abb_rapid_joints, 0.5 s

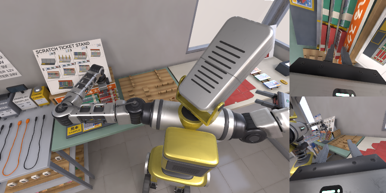R joints -10 130 -52 107 39 96 31, 291 -355 295, 30 95 0, 95 -30 0, 60. L joints 89 107 -87 114 83 -82 -51, 308 519 166, 19 11 -98, 84 50 22, 22. Torso joints 455. Base. Camera -286 97 852, 64 16 -75, 20 -98 -3
T_ROB_R: MoveAbsJ [-9.5,129.7,-51.8,106.6,39.5,96.4,31.2], vmax, fine, tool0;
T_ROB_R: g_MoveTo 60.4;
T_ROB_L: MoveAbsJ [89.1,107.3,-87.2,114.4,83.5,-81.7,-51.3], vmax, fine, tool0;
T_ROB_L: g_MoveTo 22.2;
Set_torso [455.4];
Set_base [0.0,0.0,0.0];

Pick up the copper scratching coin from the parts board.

T_ROB_R: MoveAbsJ [-9.6,129.7,-51.7,106.6,39.5,96.4,31.2], vmax, fine, tool0;
T_ROB_L: MoveAbsJ [89.7,107.1,-83.5,116.6,85.0,-86.0,-49.4], vmax, fine, tool0;
T_ROB_L: g_MoveTo 22.4;
